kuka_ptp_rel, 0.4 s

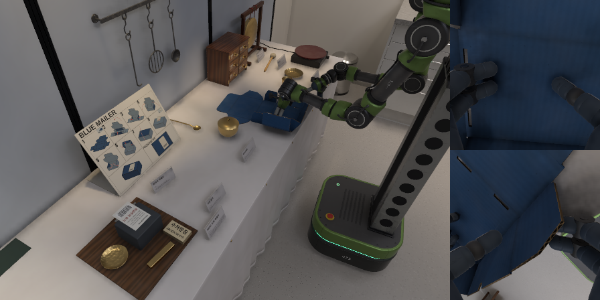R joints 10 -19 106 66 -55 101, 446 -146 33, 34 33 -88, -63 -61 -47, 47, tips 0 -32 130, 12 31 131, -12 32 131. L joints -17 12 80 35 -72 99, 559 23 13, 19 3 -98, 2 -100 -2, 59, tips 0 38 137, 12 -37 139, -12 -38 138. Torso joints 618. Base. Camera 264 1371 1006, 30 -68 -67, -91 -41 1

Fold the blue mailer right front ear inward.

R: PTP_REL {A1 2.21, A2 6.54, A3 -4.80, A4 2.18, A5 -9.82, A6 -3.19}
R: GRIP(47.2)
L: PTP_REL {A1 -0.01, A2 0.03, A3 -0.05, A4 -0.01, A5 0.01, A6 0.00}
L: GRIP(62.6)
L: SET_thumb({thumb_x 0.0, thumb_y 1.6, thumb_z 0.8})
